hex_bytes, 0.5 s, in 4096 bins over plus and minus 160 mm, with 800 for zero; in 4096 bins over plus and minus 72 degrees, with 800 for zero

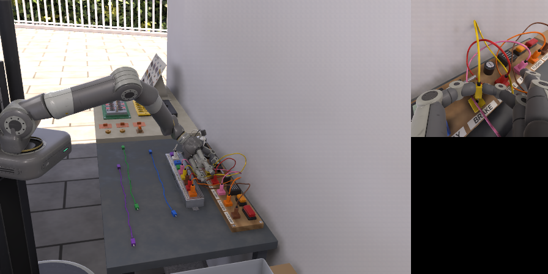R 85 792 1514, 77 56 -30, -36 0 -93, 9, tips 0 -19 157, 30 95 176, 0 14 160, -30 98 175. Base. Camera 863, 2 39 92, 100 -6 0

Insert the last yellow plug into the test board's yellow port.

7536FD760803803804FFF800800800800800800800800800800800800800800800
